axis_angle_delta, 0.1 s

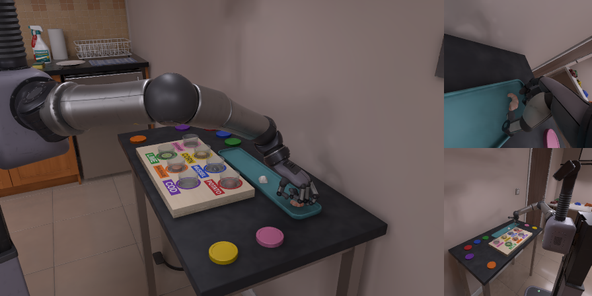R 495 -476 871, 0 0 -100, 22 -98 0, 26, tips 13 12 91, 13 67 91, 5 37 63, -8 34 56. Base. Camera -124 -900 1336, 61 69 -40, 74 -67 -2

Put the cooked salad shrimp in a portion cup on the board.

position: 0.0 0.0 -0.8; gripper: 2.7; thumb: 0.0 0.0 0.0; index: 0.0 0.0 0.1; middle: 0.0 0.0 0.0; ring: 0.0 0.0 0.0
base: 0.0 0.0 0.0
